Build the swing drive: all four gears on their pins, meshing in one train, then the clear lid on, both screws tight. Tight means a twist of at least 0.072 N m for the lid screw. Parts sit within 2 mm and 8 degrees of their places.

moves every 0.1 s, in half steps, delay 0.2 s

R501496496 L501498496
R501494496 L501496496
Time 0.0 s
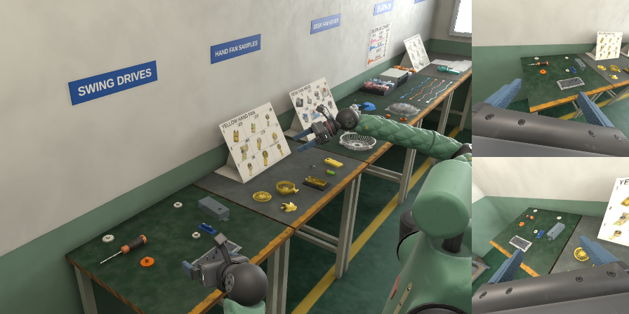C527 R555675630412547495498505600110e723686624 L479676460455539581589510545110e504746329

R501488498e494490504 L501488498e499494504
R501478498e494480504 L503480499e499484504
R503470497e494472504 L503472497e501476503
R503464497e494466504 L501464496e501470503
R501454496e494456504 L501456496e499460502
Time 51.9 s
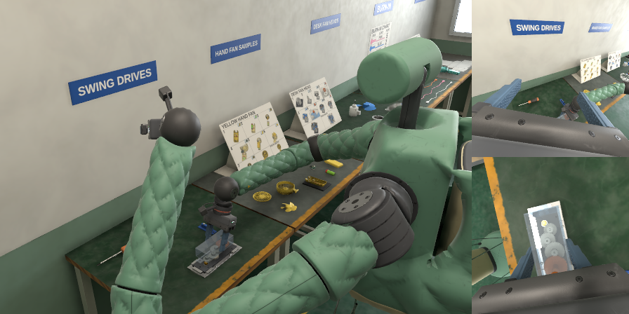C527 R477741552480594474421500562058e584687649 L452607507470539587595510529110e454676374

R503514499
R502512501
R502510501
R502510501
hold
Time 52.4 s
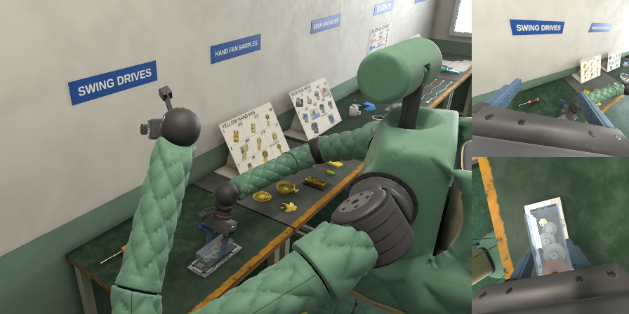C527 R477746552480594474421500562058e585689648 L452607507470539587595510529110e454676374

hold
hold
R503498499
R503498499500500500516
hold
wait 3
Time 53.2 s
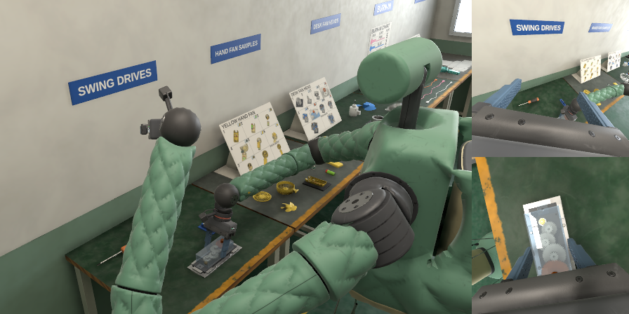C527 R477747552480594474421500562074e585690648 L452607507470539587595510529110e454676374

hold
R502492501
R502482501
R502468501
R502456501
R502456501
R503464499
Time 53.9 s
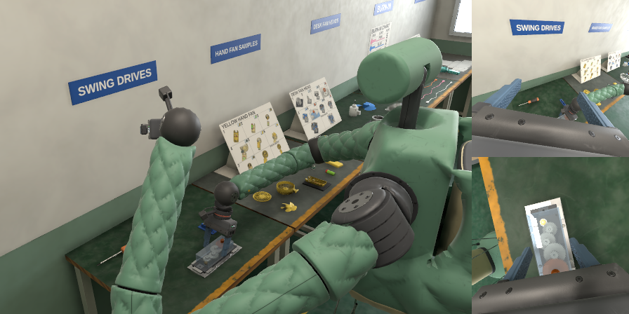C527 R477743552480594474421500562074e584688649 L452607507470539587595510529110e454676374

R503478499
hold
R502496501
hold
hold
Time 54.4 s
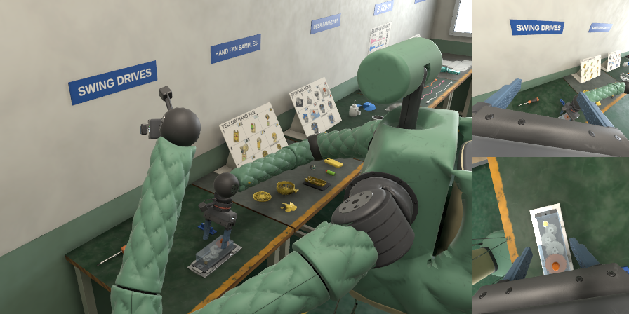C527 R477736552480594474421500562074e583686650 L452607507470539587595510529110e454676374

R500494515503500499460
R498492533506500496460
R493492555509500493460
R492496576514500491462
R490498591518500488500
R489498594517500485500
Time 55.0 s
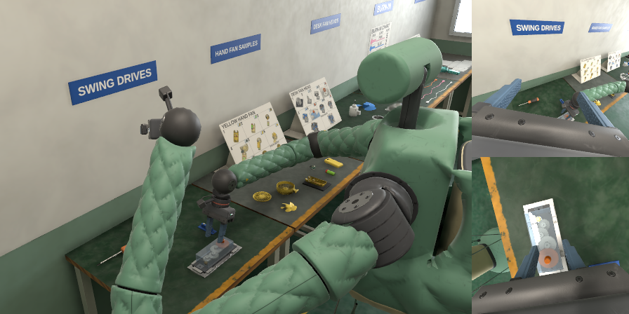C527 R476735559483596478421500562036e584683651 L452607507470539587595510529110e454676374

R487498598518500486500
R488500596518500488500e486470508
R491512582515500489500
R493526566512500492500
R496532537509500495500
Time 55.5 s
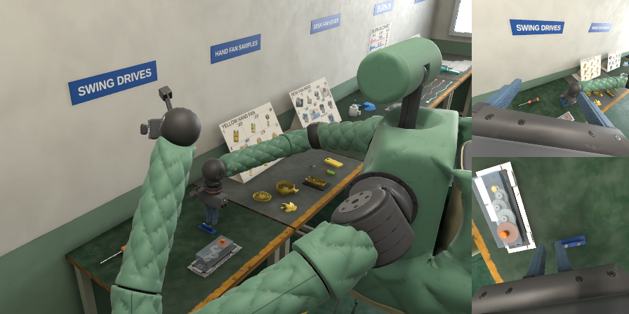C527 R473736586495600494421500562020e583674655 L452607507470539587595510529110e454676374

R499526513
R502514501
hold
hold
hold
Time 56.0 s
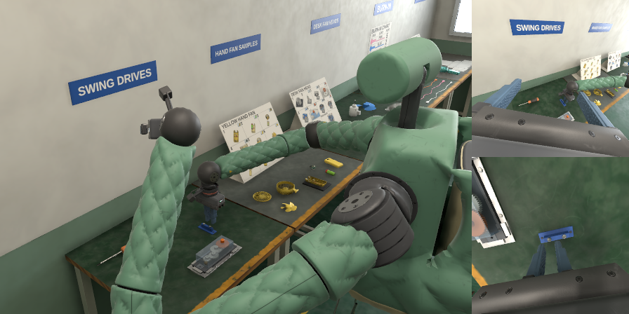C527 R471743595500600500421500562020e583674655 L452607507470539587595510529110e454676374

R500506500
R500514500
R503516499
R503516499
R502514501
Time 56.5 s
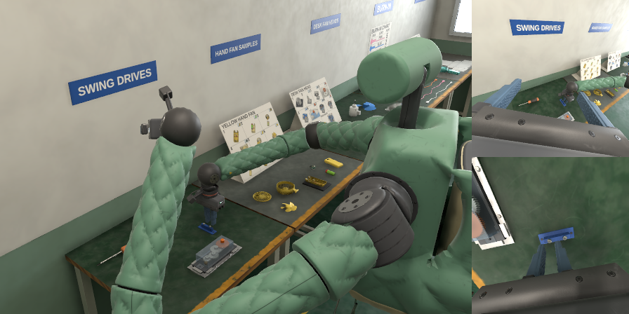C527 R471745595500600500421500561020e582675654 L452607507470539587595510529110e454676374

R502510501
R502504501
hold
hold
R503498499500498500480
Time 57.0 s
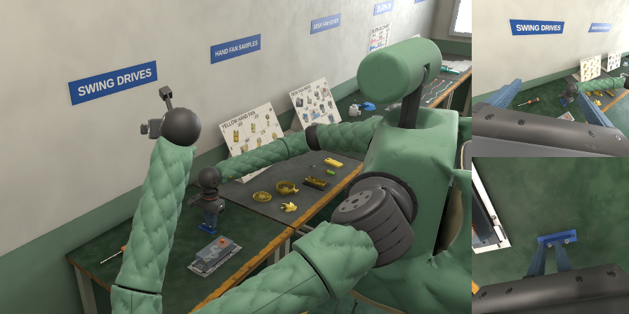C527 R471748595500600500421500561020e582676654 L452607507470539587595510529110e454676374

hold
hold
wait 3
R500490500
R500474500
R503454499
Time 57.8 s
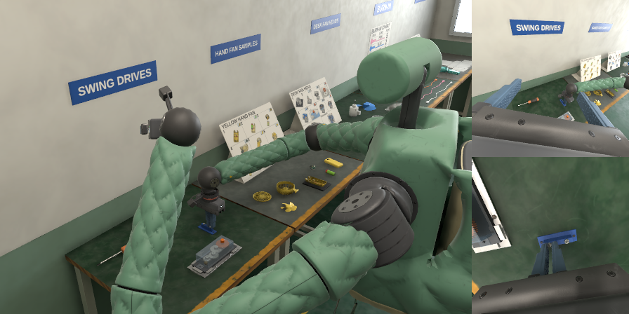C527 R471748595500600500421500561008e582676654 L452607507470539587595510529110e454676374

R503444497
R514444486
R531452465
R547466441
R559484427
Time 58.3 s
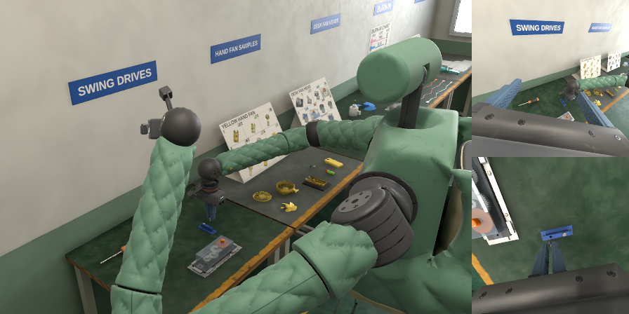C527 R472737594500600500421500561008e583672655 L452607507470539587595510529110e454676374

R563498422
R562506424
R549520442
R529540464
R512546485e495518491
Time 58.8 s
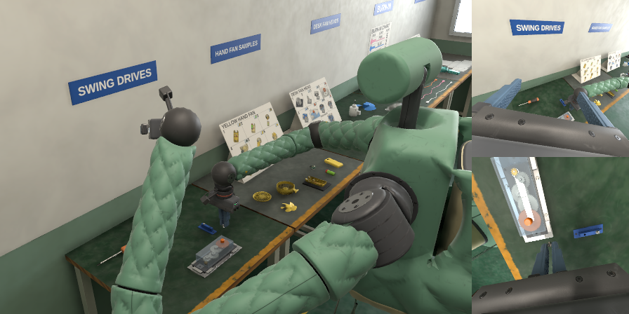C527 R487734575500600500421500561008e585675655 L452607507470539587595510529110e454676374

R506538496
R503524499
hold
R502500501
hold
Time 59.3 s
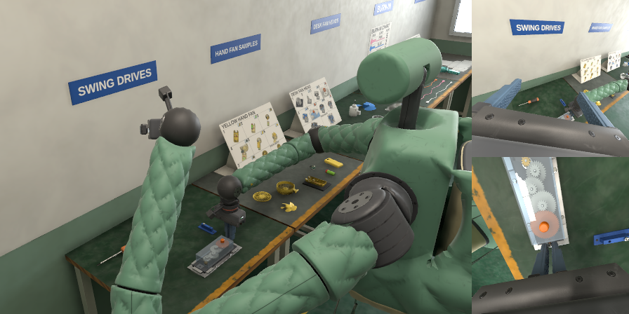C527 R491744570500600500421500561008e585679653 L452607507470539587595510529110e454676374

hold
R503504499
R503512499500502500500
R503512499
R502508501
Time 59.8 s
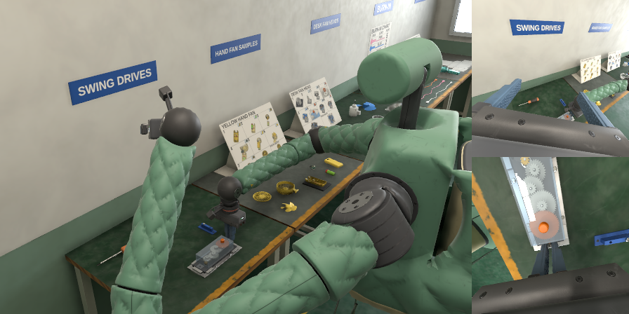C527 R491745570500600500421500561008e585680653 L452607507470539587595510529110e454676374

R502508501
R503508499
hold
hold
R503500499500500500514
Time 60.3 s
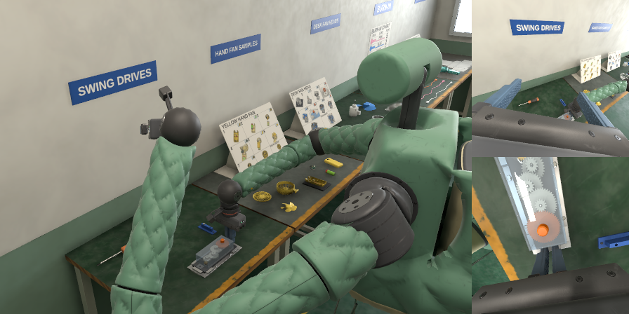C527 R491748570500600500421500562008e586681653 L452607507470539587595510529110e454676374

R503500499500500500512
hold
hold
R502488501
R502470501
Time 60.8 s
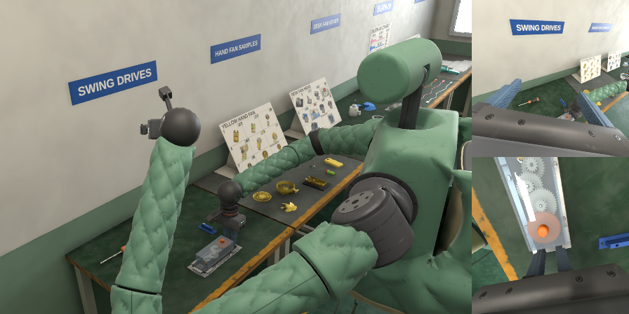C527 R491749570500600500421500562020e586681653 L452607507470539587595510529110e454676374

R495448507
R481432521
R460440540
R442472561
R427490577
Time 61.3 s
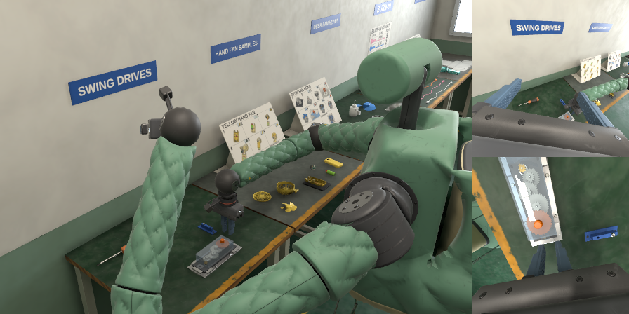C527 R488737573500600500421500562020e585677654 L452607507470539587595510529110e454676374

R426498578
R430504574
R438516564
R455526549
R480532524
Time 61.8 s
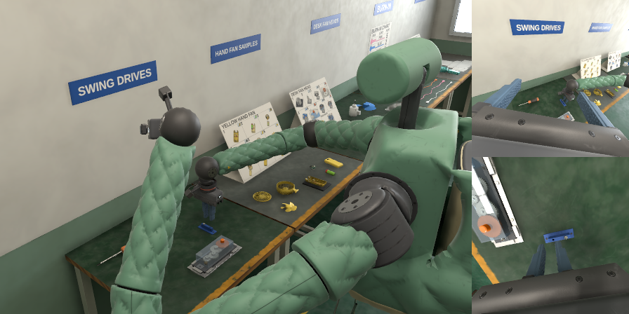C527 R468737593501600500421501561020e580673654 L452607507470539587595510529110e454676374

R495526507
R500512500
R503500499
hold
hold
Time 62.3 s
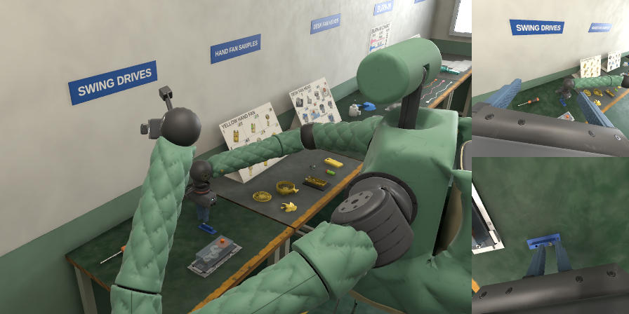C527 R464743598500600500421500561020e577675653 L452607507470539587595510529110e454676374

R502506501
R502514501
R503516499
R503514499
R503512499
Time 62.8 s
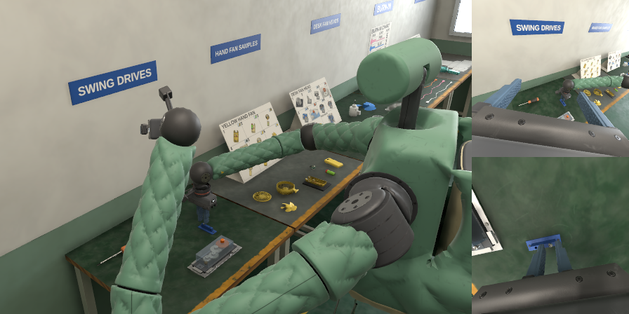C527 R464746598500600500421500562020e577676652 L452607507470539587595510529110e454676374

R503510499
R503506499
hold
hold
R502498501499500502480
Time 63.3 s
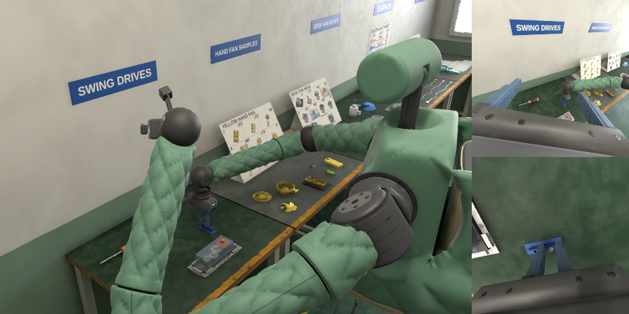C527 R464748598500600500421500562020e577677652 L452607507470539587595510529110e454676374

hold
hold
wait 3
R503490499
R503474499
R502458501
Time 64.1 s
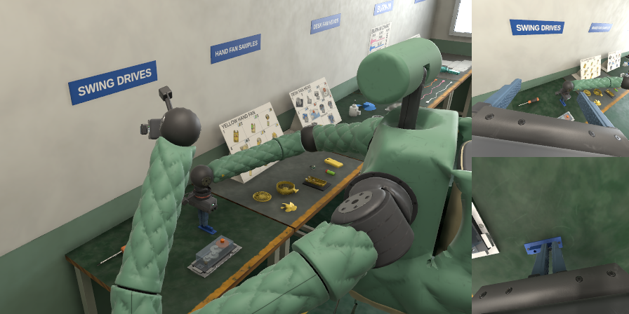C527 R464748598500600500421500562008e578677652 L452607507470539587595510529110e454676374

R500446500
R501444486
R503448460
R502462434e462494487
R503482415e451506477
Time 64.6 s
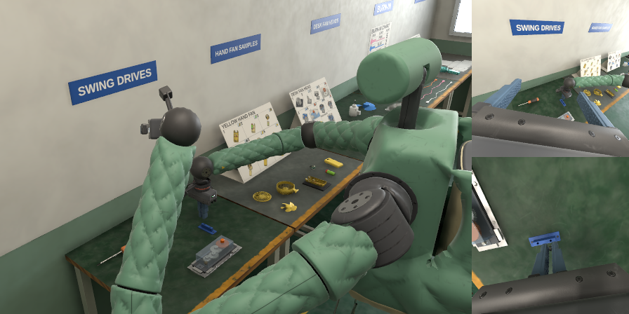C527 R464738597499600500421500562008e578673653 L452607507470539587595510529110e454676374

R504494403
R505500399
R505498399
R505498401
R505498401
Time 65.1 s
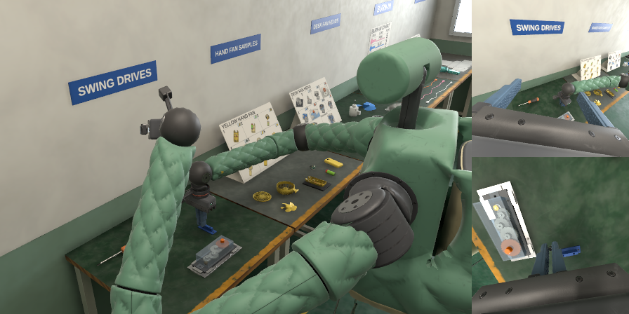C527 R464733574499600500421500561008e567675648 L452607507470539587595510529110e454676374

R505496401
R506500403
R505508410
R505522433
R504538463
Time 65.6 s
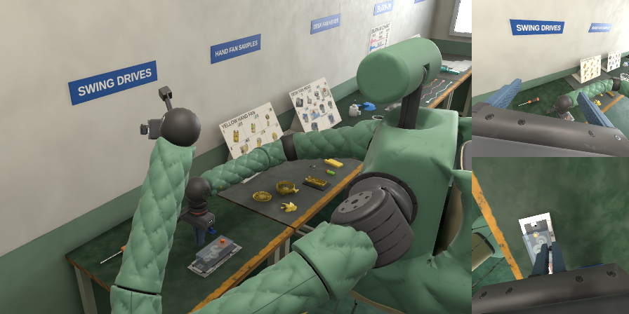C527 R465733546499600500421500562008e553681637 L452607506470539587595510529110e454676374

R503544488
R503538497
R503522499
R502508501
hold
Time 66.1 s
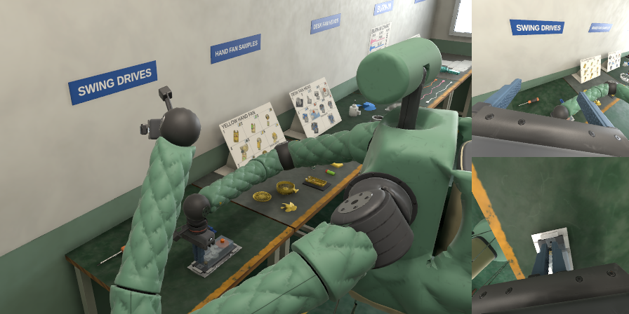C527 R465743537500600500421500562008e549687631 L452607507470539587595510529110e454676374

hold
hold
R502504501
R503512503
R504512501
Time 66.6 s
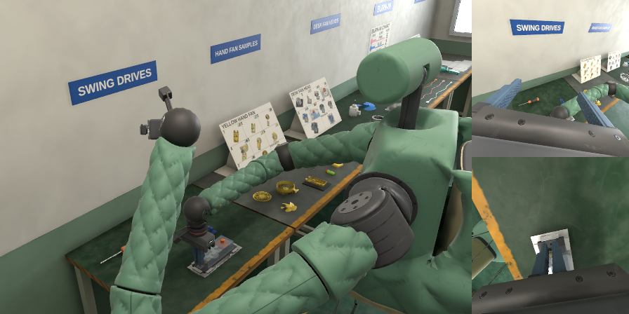C527 R465745536499600500421500561008e549688631 L452607506470539587595510529110e454676374

R502508501
R502506501
R502506501
hold
R503500499
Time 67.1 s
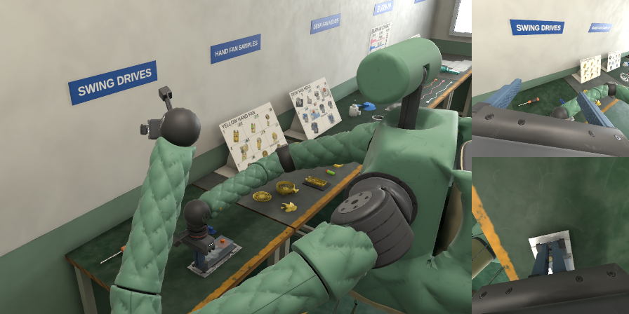C527 R465748537500600500421500562008e550689630 L452607506470539587595510529110e454676374

hold
hold
hold
R502500501500500500515
R502500501500500500512
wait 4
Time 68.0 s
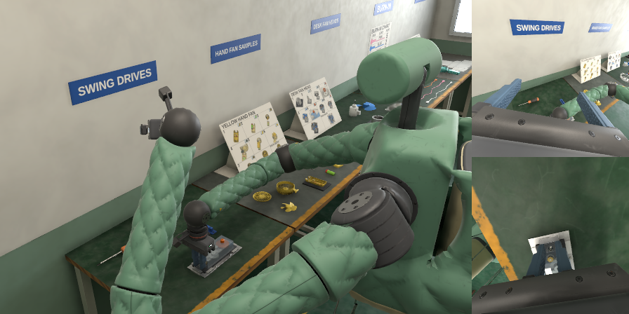C527 R465749537500600500421500562020e550689630 L452607506470539587595510529110e454676374

R504488500
R503472499
R502450501500498500500
R500430504500496500500
R499418513497484503500
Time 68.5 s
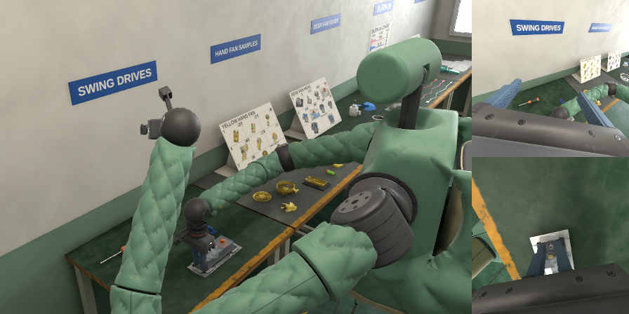C527 R465745537500600500421500561020e550688631 L452607506470539587595510529110e454676374

R498416521491466507500
R496418533485452511500
R494424543482440514500
R495434545481434516500
R493436545482434519500
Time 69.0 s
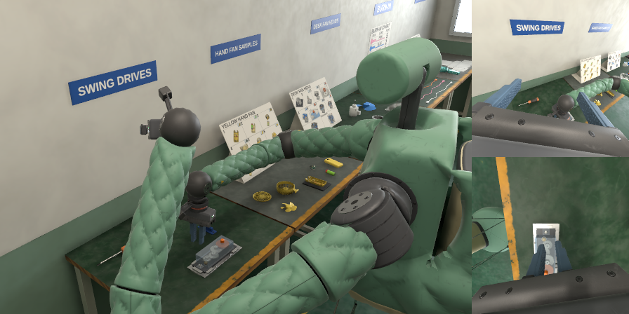C527 R464723542494599491407498536020e552678638 L452607506470539587595510529110e454676374

R491438544483436521500
R491438544484436524500
R493436545485436526500
R495436545486436529500
R495436545487438533500
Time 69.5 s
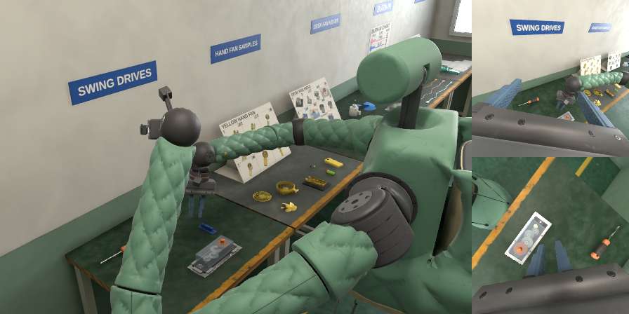C527 R461706554487594469405479476020e565668650 L452607506470539587595510529110e454676374

R493436545487440538500
R493436545490444541500
R493436545490444541500
R494446536492452536500
R495458528493462528500
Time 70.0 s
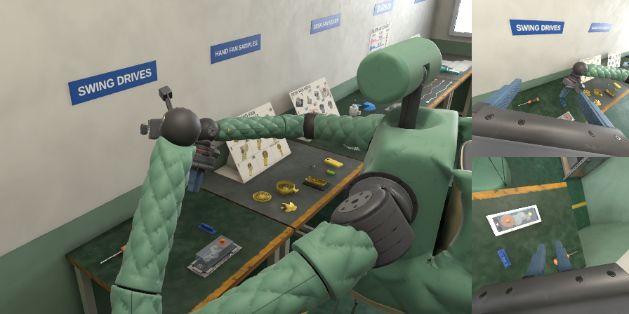C527 R459689567479584450446447435020e578665656 L452607507470539587595510529110e454676374

R499474514496478516500
R502488505
R502496501499498502500
hold
hold
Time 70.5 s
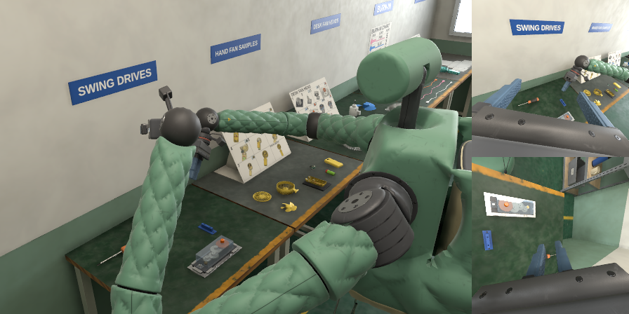C527 R458681573478578441473437427020e582665658 L452607507470539587595510529110e454676374

hold
L505498504500502500500
L507498509501506498500
L511498515503508497500e499506508
L517498522506512496500e500504506
L522498526507514494500e498506510
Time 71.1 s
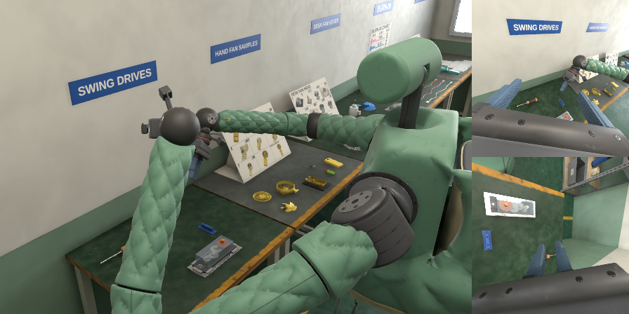C527 R458681573478578441473437427020e582665658 L453607508473538588596509526110e454676375

L524498531507518492500e498508516
L527496536507520492500e495508517
L530494540510522491500e495506517
L534492544513526488500e495508517
L534490544517526485500e496510520
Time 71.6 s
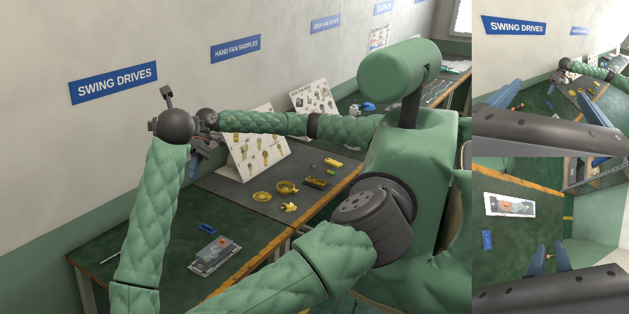C527 R458681573478578441473437427020e582665658 L459607517490534594599501510110e453676377

R503496499 L534486545518526481500e495510524
L534482545521526480500e494508526
L531478547522526476500e494508526
L525474546524524473500e493508529
L516472547526520472500e494510532
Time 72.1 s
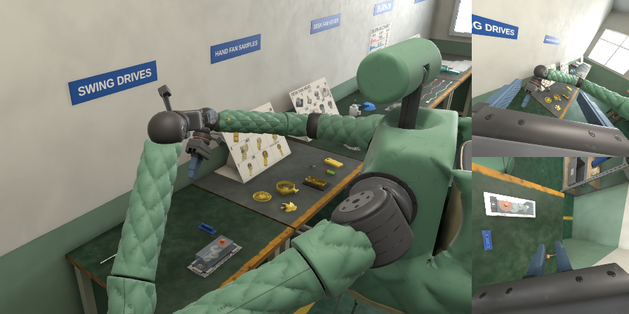C527 R458681573478578441473437427020e582666658 L467604530518517597598485485110e451676382

L507472548528516468500e494510532
L496470548527512463500e493508534
L481472548526508461500e494512538
L467478551525502458500e494512538
L451486554524496456500e494510538
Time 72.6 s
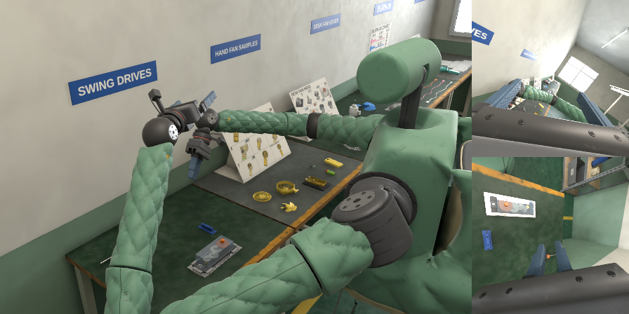C527 R458681573478578441473437427020e582665658 L469597544534485593585463463110e449676388

L438498555520490454500e495512541
L425514559515484452500e496514543
L411530562512478449500
L403550561505472450500e496512543
L396574562498468450500
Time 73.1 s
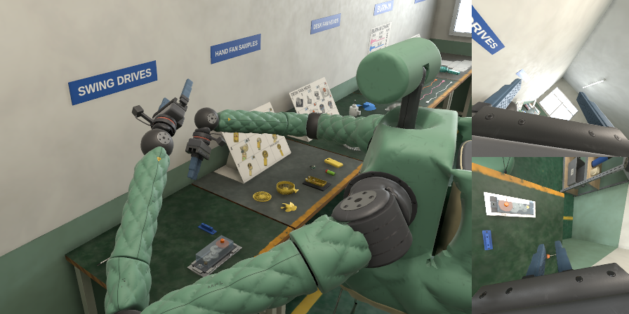C527 R458681573478578441473437427020e582665658 L451597560513458590566436460110e446675397

L390600560489464451500e496508543
L396620551484462453500e495504539
L401638543478460453500e494500536
L405652534471460454500e494498543
L410664522464458456500e493496545
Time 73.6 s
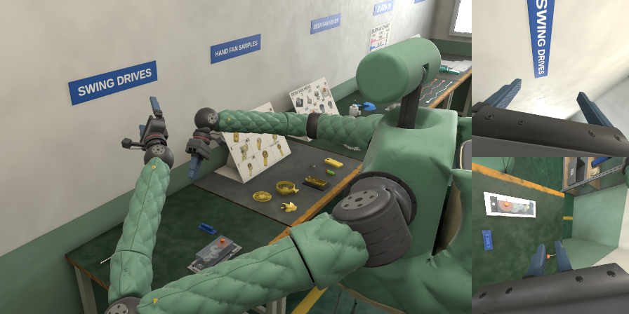C527 R458681573478578441473437427020e582665658 L422624577466469589539409483110e445676406

L418662506459460456500e492490542
L430650492459464458500e492488542
L440634483458468460500e491486544
L451614477460472460500e491484544
L460600471462474461500e492484546
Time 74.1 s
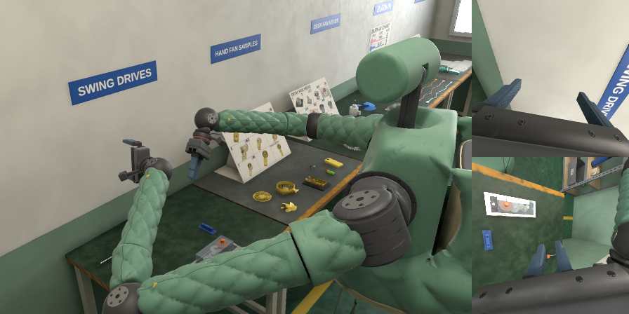C527 R458681573478578441473437427020e582665658 L399668581433520571498403525110e443674415

L469584469463478462500
L482572469466482461500
L493560469468486462500
L502552468469488464500
L510546469471490465500
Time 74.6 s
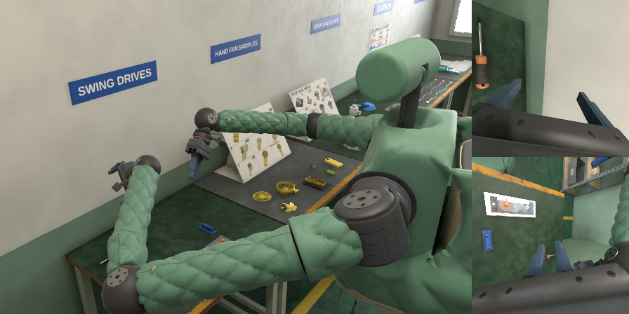C527 R458681573478578441473437427020e582665658 L390694574437565543458425551110e441670424

L515536474473494466500
L519528473475496466500e498488538
L523522475478498468500e497484535
L524516477479500470500
L525510480481500471500
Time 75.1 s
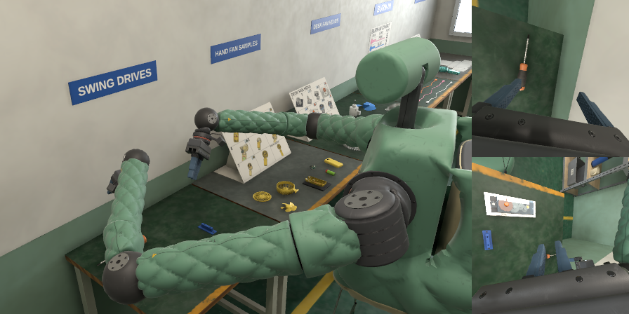C527 R458681573478578441473437427020e582665658 L393706566460590518435458564110e440665431

L524506482484502474500e501496535
L524502484487502478500e501494530
L522498487489502479500e501492530
L520498488490502481500e501494530
L517496490491502486500e502498527
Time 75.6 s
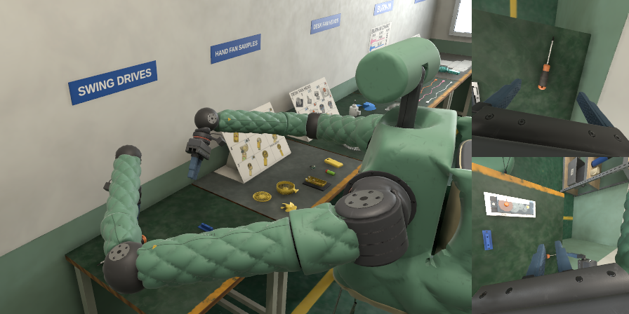C527 R458681573478578441473437427020e582665658 L399708562484599504429486569110e439662436

L513496490494502489500e503502525
L510494491495502490500e503500520
hold
L504496495499500497500
L503496497
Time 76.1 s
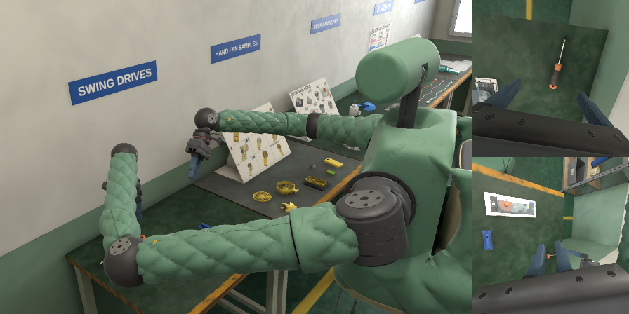C527 R458681573478578441473437427020e582665658 L403708560496600497429499571110e439661439

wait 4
L501496496
L502494494
hold
hold
hold
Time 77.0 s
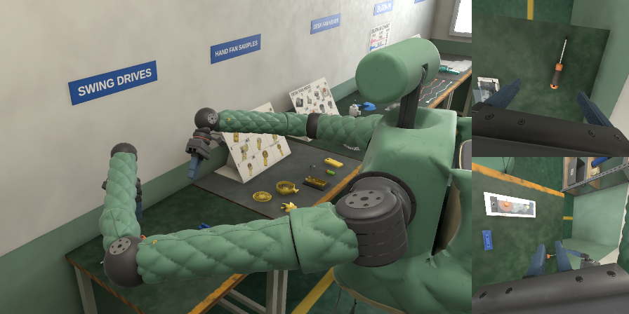C527 R458681573478577441473437427020e582665658 L403708560497600497429500571110e439661439

L495512502500500500460
L489532506500500500460
L485552511500500500460
L484564513500502500460
L485570511500502500478
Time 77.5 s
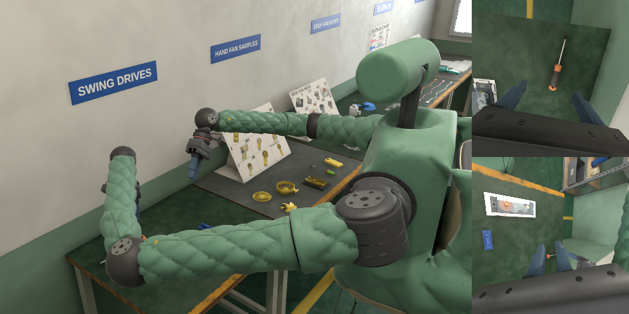C527 R458681573478578441473437427020e582665658 L401713561497600497429500571078e440662440

L486570508
L491566505e515526534
L493564502e515526532
L496560500e516528530
L500556500e517530528
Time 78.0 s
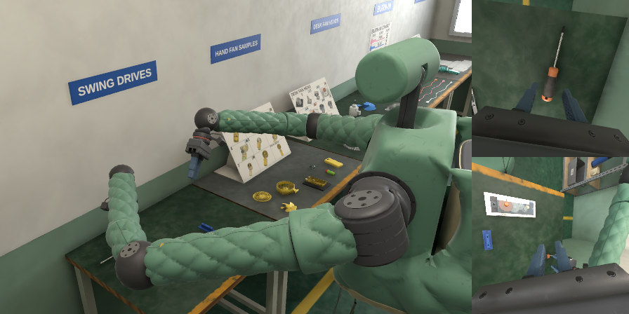C527 R458681573478578441473437427020e582665658 L398733564498600496430501571048e443669446

L503556499e517528528
L501556498
L499544497
L501534496
L503516497
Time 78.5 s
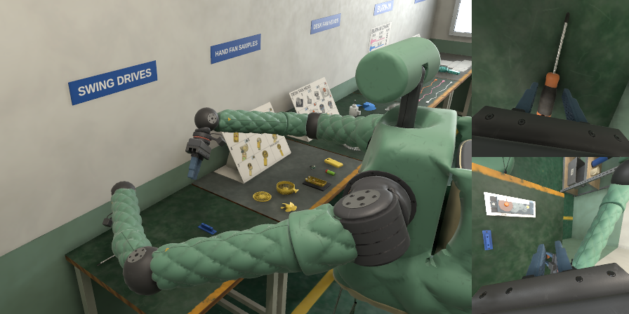C527 R458681573478578441473437427020e582665658 L397749565497600496430501571048e446676449

hold
L501496498
hold
R501498496502500501528 L501496498502500501460
L501496498502500501460
L501496498500500500460
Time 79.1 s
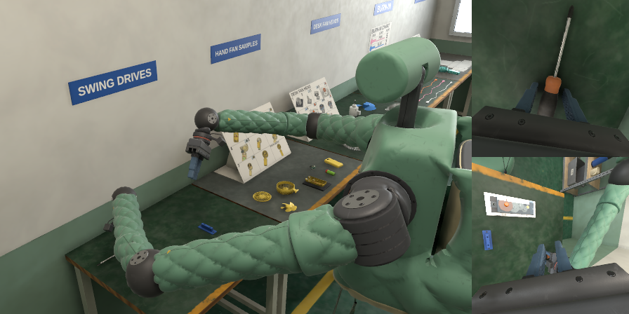C527 R458681573478577441473437427020e582665658 L397753564497600497430501571048e447678450

R501496498 L501496498500500500460
L501496498500500500490
L501496496500500500490
R501496496 L501492496500500500490
L501478496
